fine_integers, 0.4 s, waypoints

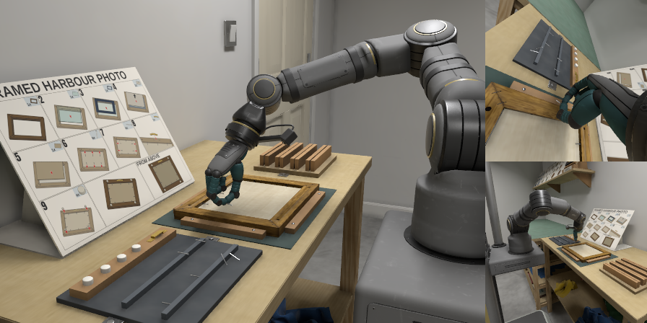R 444 4 44, 2 0 -100, 41 91 1, 0, tips 15 32 91, 16 43 91, 6 37 54. Base. Camera 88 725 352, 39 -88 -27, -91 -40 0
44449,373,4405,6619,30494,44,0,1481,3240,9087,1641,4322,9130,554,3737,5433,0,0,0

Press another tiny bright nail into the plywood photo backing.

39706,-3744,3835,1154,31220,8,0,1544,3599,8843,1676,3997,8911,556,3739,5424,3,0,1
